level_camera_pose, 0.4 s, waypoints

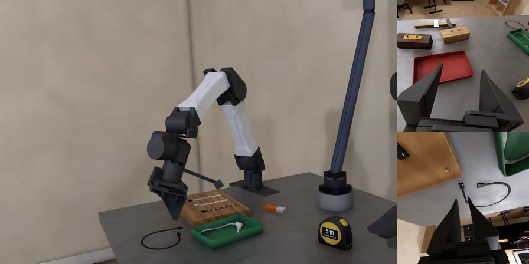R -90 400 1054, -36 93 -9, 22 0 -97, 21. L 311 326 696, -90 44 -5, -1 9 100, 75. Camera 1280, -1 17 99, 100 7 0
R478600513464593491522500403021 L578582424410544495499509600075

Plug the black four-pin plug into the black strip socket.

R478607513465593491523500403021
